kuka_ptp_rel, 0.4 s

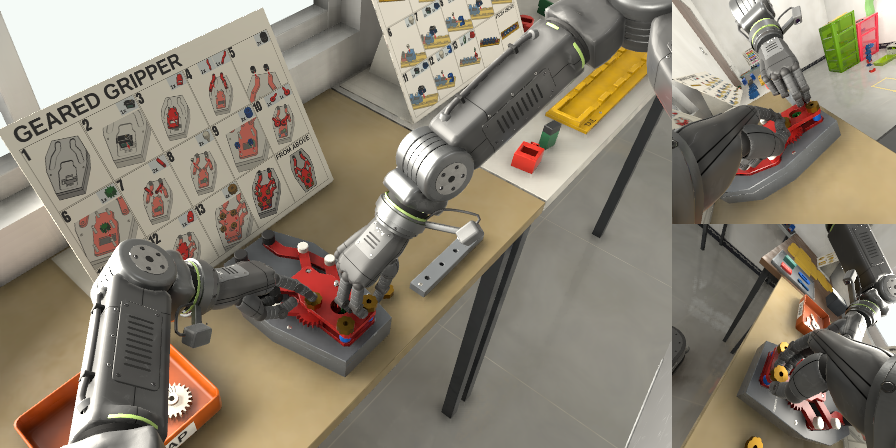R joints 120 41 -137 119 107 -21 -12, 435 -86 75, 0 -2 -100, 30 95 -2, 16, tips 12 24 104, 20 52 105, 5 53 105, -8 33 50, -18 33 45. L joints 80 21 -92 63 137 -71 -65, 514 1 66, -32 -17 -93, 14 97 -22, 0, tips 27 -65 79, 24 -92 102, 4 -33 54, -8 -31 50, -19 -31 46. Torso joints 606. Base. Camera 200 316 701, 40 -56 -72, -80 -59 1

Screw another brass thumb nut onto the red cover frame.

R: PTP_REL {A1 -6.94, A2 6.82, A3 10.45, A4 6.06, A5 -37.84, A6 -16.05, A7 46.85}
R: GRIP(0.0)
R: SET_thumb({thumb_x 1.2, thumb_y 0.4, thumb_z 0.1})
R: SET_ring({ring_x 0.1, ring_y 0.4, ring_z -1.0})
R: SET_little({little_x -0.1, little_y 0.0, little_z -1.0})
L: PTP_REL {A1 0.12, A2 0.17, A3 -0.01, A4 0.42, A5 -0.04, A6 0.15, A7 0.22}
L: SET_index({index_x -0.4, index_y 0.5, index_z -1.0})
